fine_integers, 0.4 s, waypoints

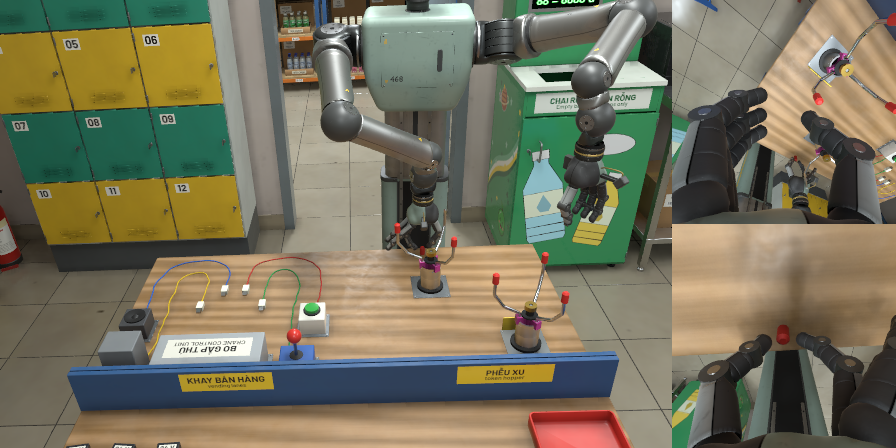R 263 24 32, -1 0 -100, 10 -99 0, 25, tips 0 -22 145, 23 102 129, 0 21 146, -23 101 130. L 544 364 299, -1 -1 -100, 62 -78 0, 37, tips 0 28 145, 23 -26 147, 0 -26 146, -23 -26 146. Base. Camera 1760 -17 996, -85 -12 -51, -11 99 -5
26282,2364,3219,-31337,-1605,90,2540,0,-2233,14466,2303,10235,12917,0,2077,14647,-2303,10129,13042,54380,36370,29925,29608,10318,-171,3651,0,2800,14479,2303,-2586,14667,0,-2620,14642,-2303,-2566,14618,0,0,0

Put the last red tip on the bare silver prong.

26301,2317,2306,-31330,-1605,73,1212,0,-1596,14464,2303,10243,12908,0,1257,14652,-2303,10278,12896,54378,36380,29919,29615,10321,-169,3628,0,2758,14469,2303,-2623,14685,0,-2650,14647,-2303,-2581,14608,5,7,4
